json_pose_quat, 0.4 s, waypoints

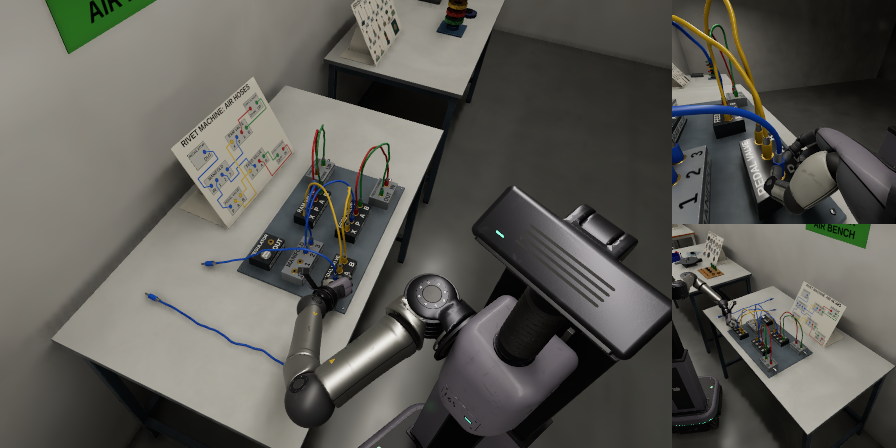R 52 -469 54, -28 -69 -67, -93 36 2, 2, tips 18 29 91, 15 50 91, 6 38 53, -8 35 47. Base. Camera 511 87 1118, -41 -51 -76, -80 59 4
{"arm": {"position": [0.052, -0.469, 0.054], "rotation": [0.341, 0.523, -0.749, 0.221], "gripper": 0.002, "thumb": [0.018, 0.029, 0.091], "index": [0.015, 0.050, 0.091], "middle": [0.006, 0.038, 0.053], "ring": [-0.008, 0.035, 0.047]}, "base": [0.000, 0.000, 0.000]}

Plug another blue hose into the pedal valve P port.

{"arm": {"position": [0.055, -0.471, 0.046], "rotation": [0.316, 0.601, -0.687, 0.257], "gripper": 0.000, "thumb": [0.019, 0.055, 0.071], "index": [0.022, 0.026, 0.072], "ring": [-0.008, 0.036, 0.047]}}
